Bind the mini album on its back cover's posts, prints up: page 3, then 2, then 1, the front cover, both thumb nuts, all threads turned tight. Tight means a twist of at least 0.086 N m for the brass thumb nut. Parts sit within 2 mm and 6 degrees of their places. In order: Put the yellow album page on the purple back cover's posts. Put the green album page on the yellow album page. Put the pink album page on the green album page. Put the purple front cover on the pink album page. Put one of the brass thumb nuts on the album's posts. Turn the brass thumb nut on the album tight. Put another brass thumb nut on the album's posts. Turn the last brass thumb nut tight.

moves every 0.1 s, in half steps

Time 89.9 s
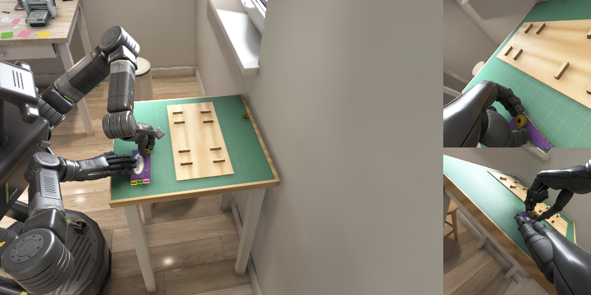C544 R417701411513597522582477553030t555604575i527643597m505653602r483645597l460623585e422648315 L449688431500600500491500400026t515474624i524433625m507432625r490460566l479461559e426620478

L500498500500438500500e500482469
L499498502500468500500
hold
Rr498490510
hold
Lt500498500i500503500m500504500
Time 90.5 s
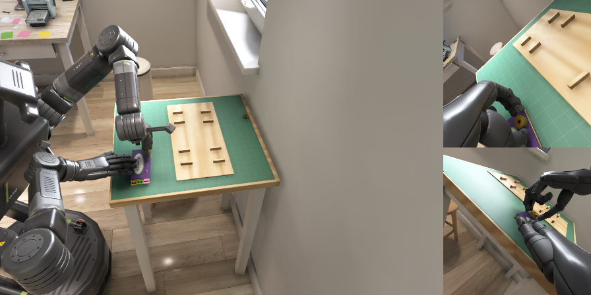C544 R417701411513597522582477553030t555604575i527643597m505653602r482645597l460623585e422648315 L449688431500600500512500401026t515474624i524433625m507432625r490460566l479461559e426618474

Rm499490510 L498500499t500492500i500508500m500509500
L497500496500504500500t501498500i500501500m500501500
L497500496500510500500t501490498i499505499m499505498r500500498l500500499
L497500496500518500500t502482494i498507497m499508496r500500497l501500497
Rm499490511 L498500499500534500500t502477491i498511496m499512495
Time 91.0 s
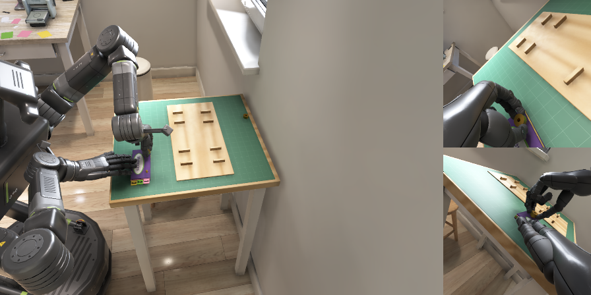C544 R417701411513597522582477553030t555604575i527643597m504654602r482645597l460623585e422648315 L449688431500600500502500400013t516466623i523438625m506438625r490460564l479461557e426618474

L498500499500554500500t501483494i499508497m500509496r500500497l501499497
L497498501500580500500t500486495i499507498m500507497r500500497e484500534
Rm499491510 L497498501498596499500t500488496i499506498r500500497l500500498
Rm499490510 L497500501498604499500t500485495i499507498m500508497r500500497l500500498
L497500501500604500500t500482493i499508497m500509496l500500498e479542585
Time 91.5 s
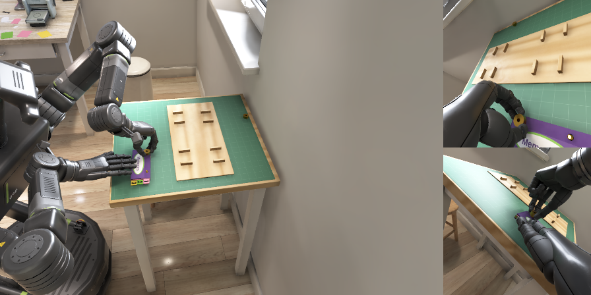C544 R417701411513597522582477553030t555604575i527643597m504654602r482645597l460623585e422649315 L448688431500600499437499422013t516466623i523439624m506438625r490460560l479460554e421620486

L497500501500606500500t501480492i499509497m499510495r500499497l500499498
Rm499491509 L500500500500604500500t500480492e475586603
Rr499490510 L499498502500606500500t500479492i499510497m499511496l500499499e469608605
Rm499490509 L499498502501606498500t500482494i499508498m500510497r499499499l500499499
L499500502501604498500t500480492i499509497m500510496r499499499
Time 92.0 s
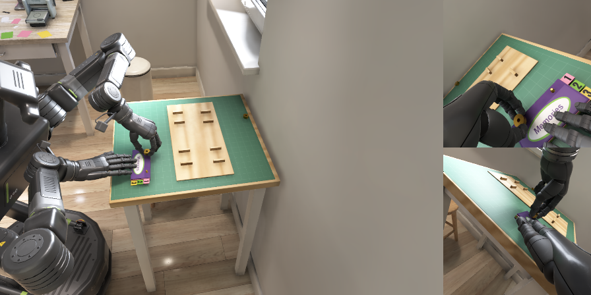C544 R417701411513597522582477553030t555604575i527643597m504653602r482645597l460623585e422649315 L448688431500600500401500517013t516467623i524440625m505438625r490458557l478459551e413641512

Rm499489510r500489510 L499500502500602500500t501478492i498510497m500511496
L502500501499598502500m500511495r500499499
Rm500489511 L502500501499598502500t500478492
Rm500489511r500490510 L502500501498596499500
Rr500489511 L502500501498596499500
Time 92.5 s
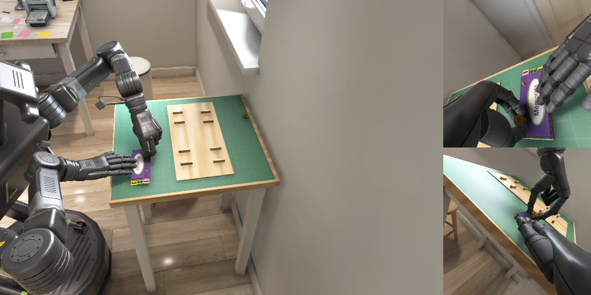C544 R417701411513597522582477553030t555604575i527643597m504653602r482645597l460623585e422649315 L448688431501600500451500587012t516466624i523439625m506438625r490457556l478458551e404654522

Rr500490511 L503500499499600502500
Rr500490510 L503500499501602503500
L504500497499606502500
L504500497499608502500
L504500497501608503500e574498438
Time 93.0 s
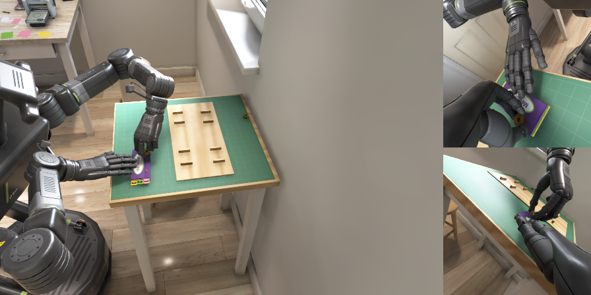C544 R417701411513597522582477552030t555604575i527643597m504653602r483645598l460623585e422649315 L448688432501600500533500594012t516466624i523439625m506438625r490457556l478458551e416656514

L502500496501606503500
L502500496502608501500e567484426
L500500496502606501500t498479492
L500500496502604501500e554486424
Rr499490509 L501500494501602503500
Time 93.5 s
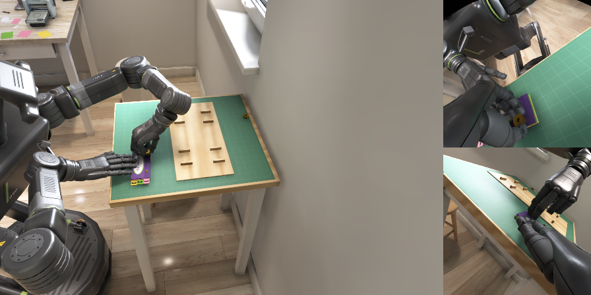C544 R417701411513597522582477552030t555604575i527643597m505653602r483645598l460623585e422648315 L449688432501600499598499519012t515466624i523439625m506437625r490457556l478458551e431654497

L499500493502600501500e531452431
L499500493503600499500e510404434
Rm499490511r499490510 L498498495503594499500e493390437
L497500496504578502500e492418447
L497500496504554502500e494450462
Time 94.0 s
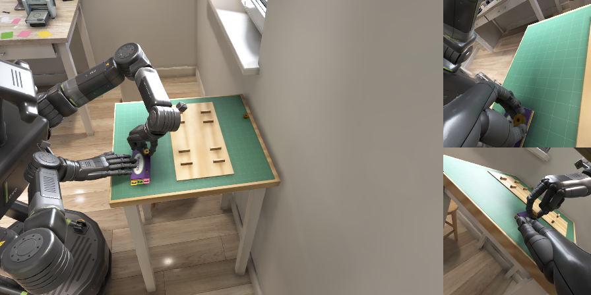C544 R417701411513597522582477553030t555604575i527643597m504654602r482645597l460623585e422648315 L449689431500600499582500443012t515466624i523439625m506438625r490457556l478458551e433635482

Rr499490510 L497500496502528501500
Rm499489511
Rm499488511
hold
Rm499490510 L498498499500500500500
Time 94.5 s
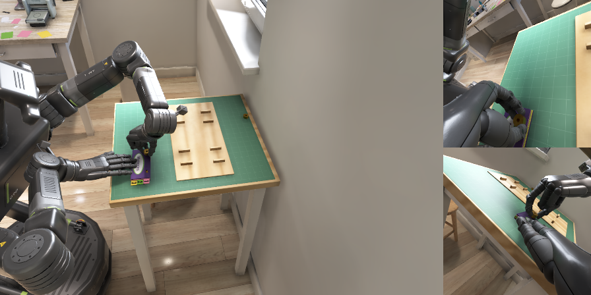C544 R417701411513597522582477553030t555604575i527643597m504653602r482645598l460623585e422649315 L449689431500600499577499437012t514466624i523440625m506437625r490457556l478458551e433633480

Rm499490510
hold
hold
L497498496502498501500t501485495i499507498m500509497
L495498496502494501500t500496499i500502499m500503499
L495498496500490500500t500501500i500499500m500499500
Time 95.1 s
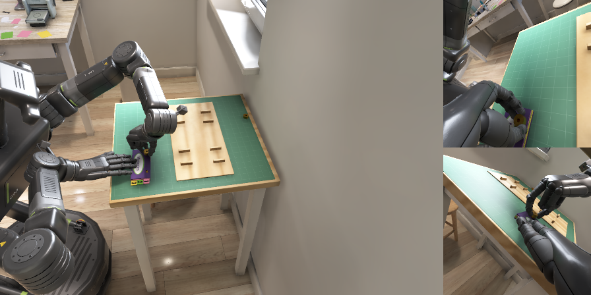C544 R417701411513597522582477553030t555604575i527643597m504654602r482645597l460623585e422648315 L449688431500600500578500437013t514466624i523439625m506437625r490457556l478458551e433632480

L497498496500484500500t499501500i500499500m500499500
L499498497500468500500t499501500i499498500m500498500
L498498499500448500500t499502500i499498500m500498500e492500516
L498498499500422500500t500504500i499497500m500496500
L500498500500404500500i500497500m500498500e479502543
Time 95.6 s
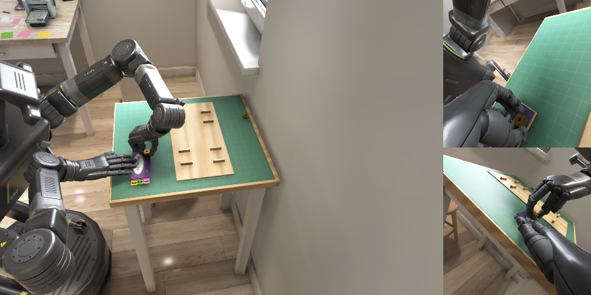C544 R417701411513597522582477553030t555604575i527643597m504654602r482645597l460623585e422649316 L449688431500600500596500472021t513470624i523435625m506433625r490457556l478458551e431633484

L499498502500396500500r500500501
L499498502500396500500t501502500r500502503l501502503e471528570
L499500502499396502500r500502506l501502506e466546581
L497498501499394502500t501502500r500501504e458550582
Rm499489511 L497498501500394500500l500500502
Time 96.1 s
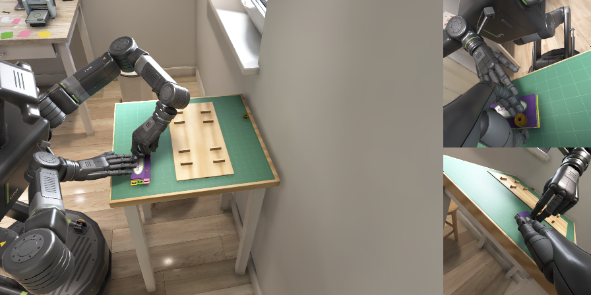C544 R417701411513597522582477553030t555604575i527643597m504654602r482645597l460623585e422648315 L449688431500600500578500562026t515473624i523433625m506432625r490459561l479461556e422640502

Rr500491510 L497498501500394500500r500500502l500500502
L497498501500394500500e435528566
L496498498500396500500i501499500r500500502
Rr500489511 L496498498500398500500r500500502l500500502e444528548
Rr500488511 L496496498498402499500r500500502
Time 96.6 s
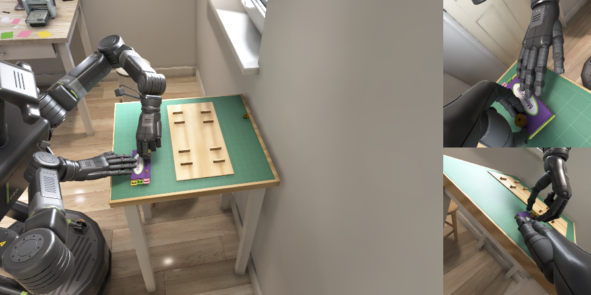C544 R417701411513597522582477552030t555604575i527643597m504653602r482645598l460623585e422649315 L448688431500600501494499600027t515474624i524432625m506433625r490459564l479461558e406647518

Rr500488511 L498498499498406499500
Rr500490509 L497498496500410500500r500500501
Rr500491508 L497498496502410501500e502500501
L499498497499408502500e522508491
Rm499489510 L501500498499404502500e540496477
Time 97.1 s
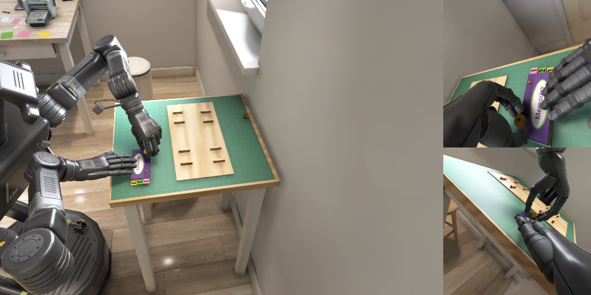C544 R417701411513597522582477553030t555604575i527643597m504653602r482645597l460623585e422649315 L448688431500600500422500563027t515474624i524432625m506433625r490459566l478461560e403649521

Rr500490510 L499498497500400500500
L500496496500396500500
L500496496500394500500
Rr500491510 L499498497502394501500e566430405
Rm499489511 L499498497502394501500e556430398
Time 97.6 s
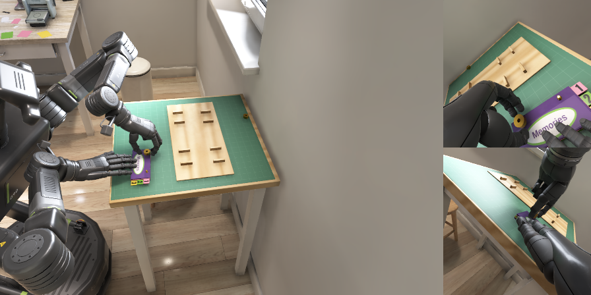C544 R417701411513597522582477553030t555604575i527643597m504653602r482645597l460623585e422649315 L448688431500600499401500485027t515474624i524432625m506433625r490459566l478461560e418636504

L499498497502392501500e545434397
Rr499492508 L500500500502392501500
L500498500502392501500e523454411
L500498500501394503500e511456421
Rr499491509 L501496498502398501500e500454431
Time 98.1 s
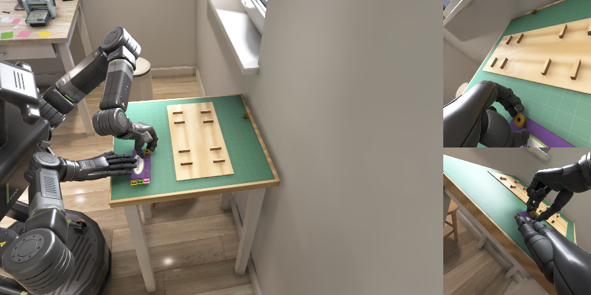C544 R417701411513597522582477552030t555604575i527643597m505653602r483645597l460623585e422648316 L448688431500600500466500406027t515474624i524432625m506433625r490459566l478461560e426622481

L500498500500416500500
Rr499491509 L500498500500440500500e500484469
Rr499490509 L500500500500468500500
hold
hold
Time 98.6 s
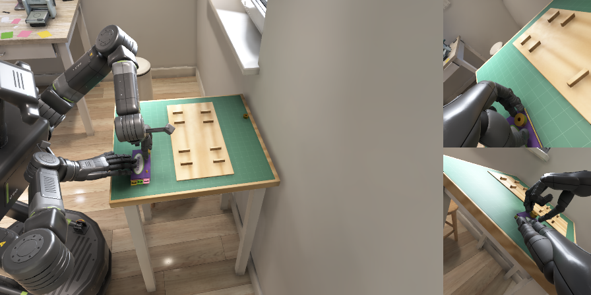C544 R417701411513597522582477553030t555604575i527643597m504653602r482645597l460623585e422648316 L449688430500600500512500401027t515474624i524432625m506433625r490459566l478461560e426617473

hold
Rm499489512r499490510 Lt500498500i500503500m500504500
L499498502500504500500t500492500i500509500m500509500
L499498502500510500500t500490500i500510500m500505500
Rm499489511 L500500500500516500500t500496501i499506500m500500499
L499500497500532500500t500498499i499502499m500504498
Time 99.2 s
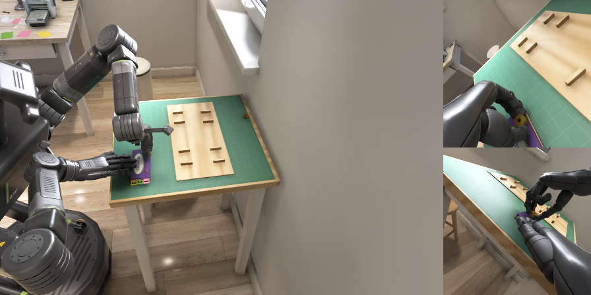C544 R417701411513597522582477553030t555604575i527643597m504654602r482645597l460623585e422648315 L449688431500600500507500400015t515468625i524439626m506437626r490459566l478461560e425617474

Rm499489511 L498500499500552500500t501489496i498506498m500509497r500500498l501500498
Rm499490510 L498500499500576500500t502483493i498510496m500512496r500500497e486500533
L498498499500596500500t502481493i498511496m499512496l501500497
L498498499500604500500t502479492i498511496m499512495r500500497
L496498498500606500500t501478492i498511496m499513495r500500497l500500498e482546589
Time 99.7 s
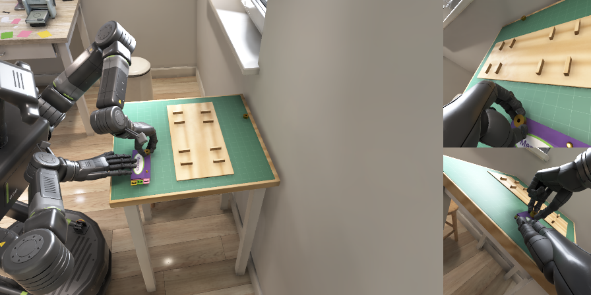C544 R417701411513597522582477553030t555604575i527643597m504654602r482645597l460623585e422648315 L449689431500600500446500416013t516467624i523440625m506439625r490460563l479461557e422619485

Rm499490510 L496498500500604500500r500500497l500500498
L497500501498606499500t501478491r500500497l500500498e473588607
Rm499489510r500490510 L497498501498606499500e466604608
L497500501500606500500m500512494r500499497l500499498
Rm499489510r500491510 L499500502500604500500
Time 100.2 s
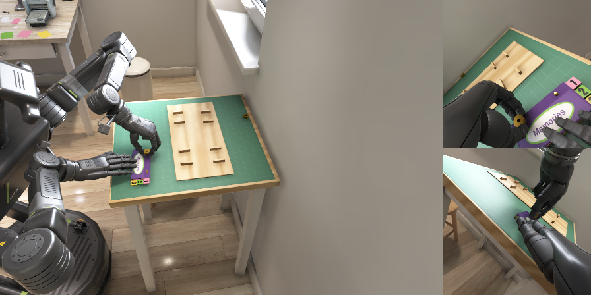C544 R417701411513597522582477553030t555604575i527643597m504653602r482645597l460623585e422649315 L448689431500600500400500506012t516467624i523440625m505439625r490459558l479460554e413641511

L499498502500600500500
Rm499488511 L499498502500598500500t499478492r499499499l500499498
Rr499492509 L499498502500598500500
Rr499491509 L502500501499598502500
Rm499489511 L502498501499596502500t499478491r500499499
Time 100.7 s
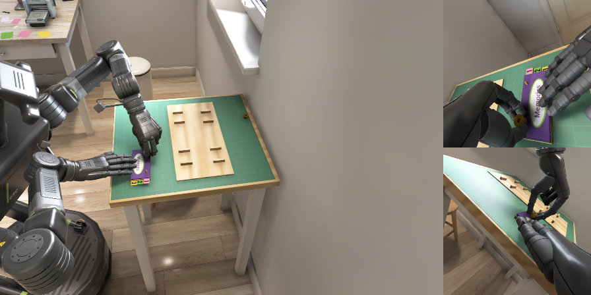C544 R417701411513597522582477552030t555604575i527643597m504653602r482645598l460623585e422649315 L448689431500600501443500582012t516467624i523440625m506439625r490458556l478459551e404654522

L502498501499598502500
Rr499492508 L502500501499602502500
Rm499488512 L503500499499606502500
L503498499499606502500
Rr499491508 L503498499501608503500t498479492m500512495e573498440
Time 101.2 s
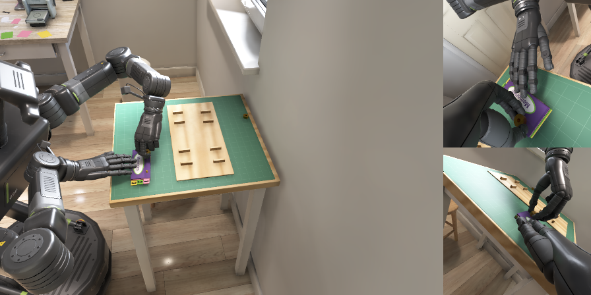C544 R417701411513597522582477552030t555604575i527643597m504654602r482645597l460623585e422649315 L448689432501600500531500595012t516467623i523440625m506439625r490457556l478459551e415656515

L502498496502606501500
Rr500490509 L502500496502606501500e569488425
L502498496502606501500e561482423
Rr500489510 L500498496502606501500
L500500496502608501500e549482421
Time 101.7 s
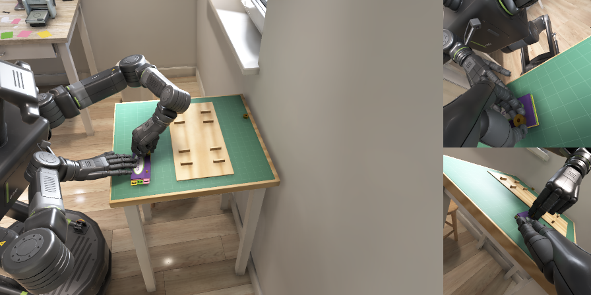C544 R417701411513597522582477552030t555604575i527643597m504653602r482644597l460623585e422648315 L449689432501600499592499538012t515467623i523440625m506438626r490457556l478459551e431654497

Rr500489510 L500500496504606502500e531444426
L498498495504604500500e511404430
Rr500489510 L498498495503594499500e497402437
L497498496502578501500e491422449
Rr500490511 L497498496502554501500e493450463
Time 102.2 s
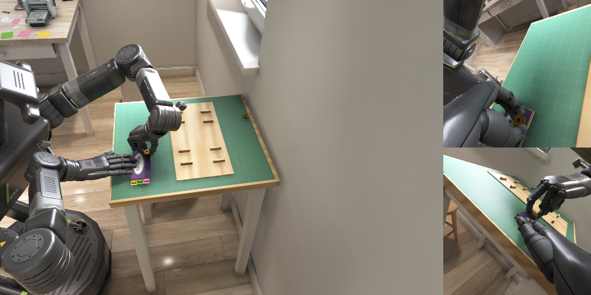C544 R418701411513597522582477553030t555604575i527643597m504653602r482644598l460623585e422649315 L449689431500600499584499446012t515467624i523440625m506439625r490457556l478459551e433635482

Lt498478491i499511496
L497498496502506501500
Rr499491509
L497498496502500501500
Rm499489511r499491509 Lt501488496i499505498m500507497
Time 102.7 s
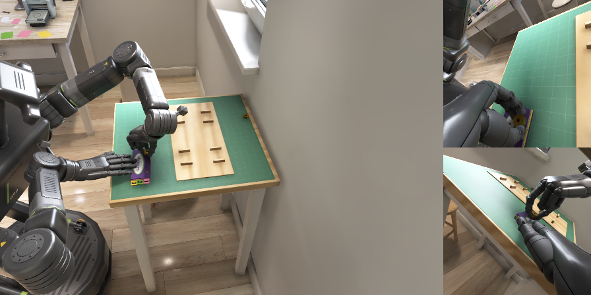C544 R418701411513597522582477552030t555604575i527643597m504653602r483645598l460623585e422648316 L449689431500600499578500437011t511466623i525442625m506438625r490457556l478459551e433633480

L497496496500498500500t502499500i499500500m500501500
L497496496500494500500t502501500i500499500m500499500
Rr499492508 L497496496502488501500t501502500i500498500m500499500
L497496496502476501500t500502500i500498500m500498500
L498496499500460500500t500502500i500498500m500498500
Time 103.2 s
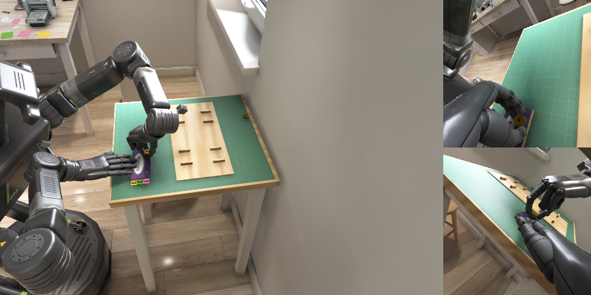C544 R417701411513597522582477552030t555604575i527643597m504654602r482645597l460623585e422648316 L449689431500600500581500441016t513469624i525439625m506436626r490457556l478459551e433633480

Rr499491509 L497498501500438500500t501504501i499494500m500496500r500502502l500501502e490498520
L498498499500414500500t502504501i499494500r500502506l501502505
L500498500500400500500m500498499r500500505l500501504e476500546
L499498502500394500500i499499500r500500503e471518564
L499498502500394500500r500500502l500500502e470540577
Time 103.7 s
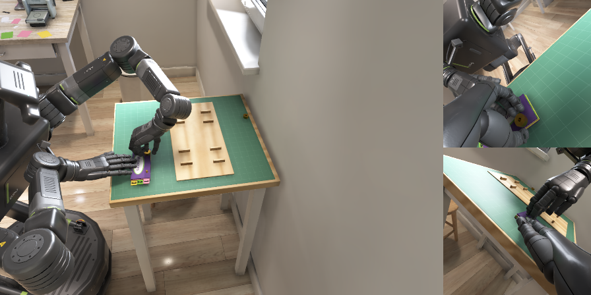C544 R417701411513597522582477553030t555604575i527643597m504654602r482645597l460623585e422649315 L449689431501600500599499517026t514473624i524432625m506432625r490459561l478460555e428634491

L497498501499394502500r500500502e463548582
Rm499488511 L497498501499394502500r500500502e452544581
L497496501500394500500r500500502l501500502
L497498501500394500500r500500502
L497498501500394500500r500500502l500500502e435526562
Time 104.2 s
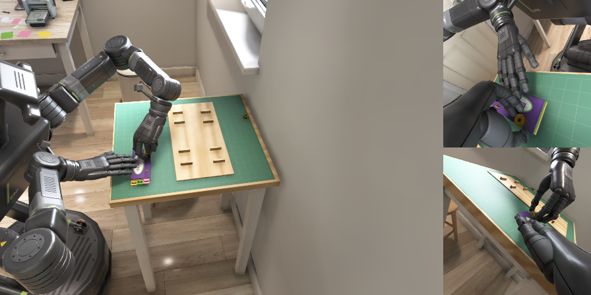C544 R417701411513597522582477552030t555604575i527643597m504653602r482645597l460623585e422649315 L449689432500600500542500591026t514474624i523432625m506432625r490459564l479460558e414643512

Rm499488512 L496498498500396500500e441532554
L496498498500400500500r500501501
L497496496498404499500
Rr499491509 L497498496500408500500
L497498496499410502500e492510507
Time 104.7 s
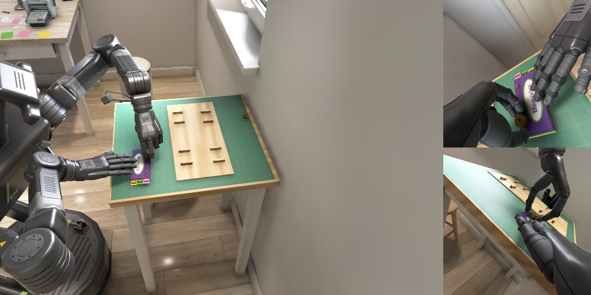C544 R417701411513597522582477552030t555604575i527643597m504653602r482645597l460623585e422649315 L448689431500600500456500590026t514474624i523432625m506432625r490460566l478460559e402648521

L499498497500408500500e512512499
L500500500500408500500e527500484
Rm500488512 L499498497500404500500
L499498497500398500500
L500498496500394500500
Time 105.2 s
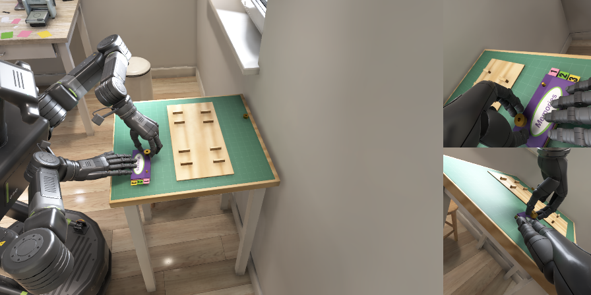C544 R417701411513597522582477552030t555604575i527643597m504653602r482645597l460623585e422648315 L448689431500600500406500534026t514474624i523432625m506432625r490460566l478460559e409644516

Rr500490508 L500498496500392500500
L501498498502392501500e565434402
L500498500502394501500e549432397
L498498499502392501500e539438401
R493516497r499490510 L499498497501392503500
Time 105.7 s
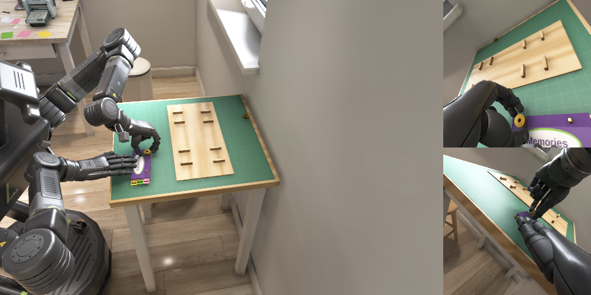C544 R418701411513597522582477553030t555604575i527643597m505653602r483644597l460623585e422648315 L448688431501600499425500434026t514474624i523432625m506432625r490460566l478460559e423627492

L499498497501394503500e520458416
L500500500502394501500e505454425
Rm499487512 L500496500501404498500e496458438
L501498498500424500500
Rr499490510 L500496500500450500500e501488476
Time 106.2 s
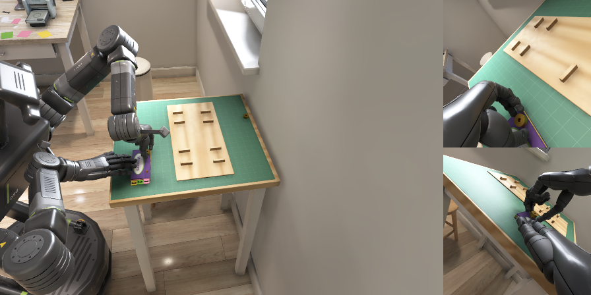C544 R417701411513597522582477553030t555604575i527643597m505653602r483644597l460623585e422648315 L449688431500600500502500400026t514474624i523432625m506432625r490460566l478460559e426618475

Rr499490510
L498498499500496500500
Rr499490510
hold
Rm498488511r499491510 Lt501494500i500505500m500505500
L500500500500502500500i500510500m500510500
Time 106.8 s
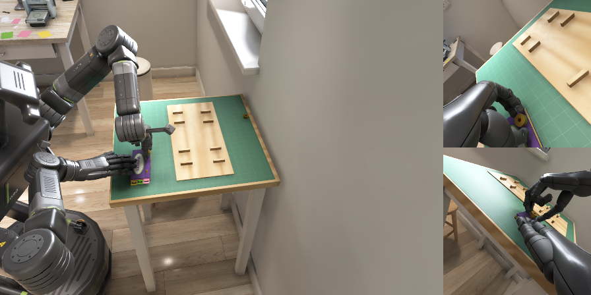C544 R417701411513597522582477553030t555604575i527643597m504653602r482645598l460623585e422648315 L449688431500600500512500401021t515471625i523435625m506435625r490460566l478460559e426617473

Rr499491509 L500500500500506500500i500510500m500510500
L501500498500512500500t500495500i501500500m501500500
Rm499488512 L499500497498524499500t500494498i500503498m500502498
L499502497498544499500t502482494i498508497m500508496r500499498l501500498
L498500499500568500500t503473488i497515494m499515493r500500497
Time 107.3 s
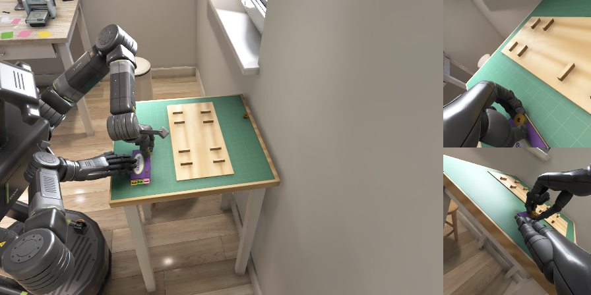C544 R417701411513597522582477553030t555604575i527643597m504653602r482645598l460623585e422648315 L449689431500600500487500401013t515466624i524439625m506438625r490459565l479460558e425618476

Rr499491509 L498498499500590500500t504471487i497516494m499516493r500500497l501499497e482502542
L498498499500606500500r500500497
L498498499500610500500t503472487r500500497l500500498
L500500500500610500500r500500497l500500498e481562600
L500498500498610499500r500500497l500500498e478590611
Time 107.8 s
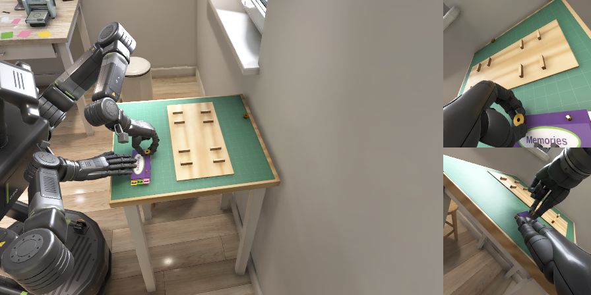C544 R417701411513597522582477553030t555604575i527643597m504653602r482645598l460623585e422648315 L448689431499600500411499454011t515466624i524440625m505439625r490460560l479460554e420624493

L500498500498610499500e470608612
L500498500501610498500r500499497l500499498
L500498500501608498500t503474489i498513495m500513494l500499498
L500498500501604498500t503472488m500513494l500499498
L500498500498602499500r499499499
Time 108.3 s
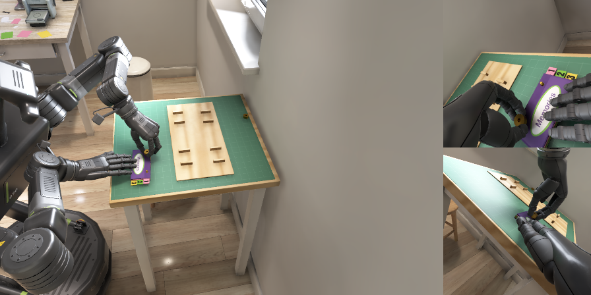C544 R417701411513597522582477552030t555604575i527643597m504653602r482645598l460623585e422648315 L448689431500600500412500547011t516466624i524440625m506440624r490459557l478458552e408647518

L500498500498600499500t501478492i497510497m500510496
Rr500491508 L501498498500596500500t501479492m500509496r500499499
L501498498500596500500t501476491i497512496m500511496r500498499
Rm500488511r500492508 L501498498500598500500t500473488i498515494m500512494
Rr500491509 L501500498500602500500t499471487m500512494
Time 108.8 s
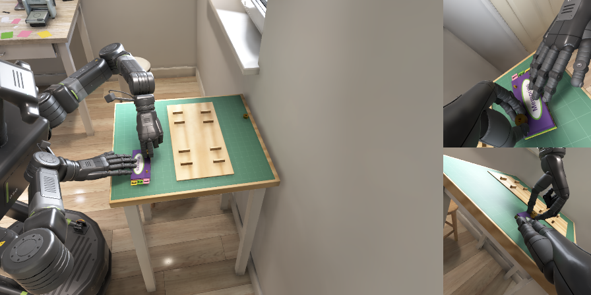C544 R417701411513597522582477553030t555604575i527643597m504653602r482645597l460623585e422648315 L449689431500600500480500598011t519466624i524439625m506441624r490457556l478458551e406655521

Rr500492509 L499500497500606500500
Rr500491509 L499498497500600500500t498472488
Rm499488512 L497498496500586500500t497473488
Rr499491509 L496498498502562501500
L498498499500490500500t494473488m500510495
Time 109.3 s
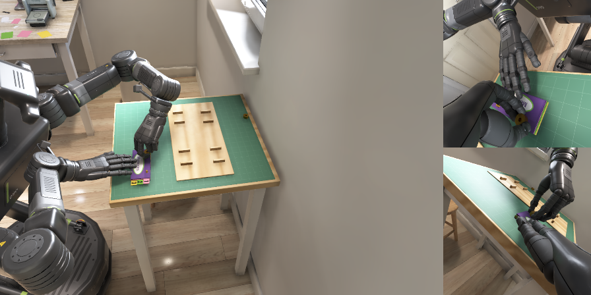C544 R417701411513597522582477552030t555604575i527643597m505653602r483645597l460623585e422648315 L449689431500600499547501588011t522466624i524439625m506441624r490457556l478458551e419656511

hold
Rm498488512 Lt492473488
hold
hold
L499498497500514500500
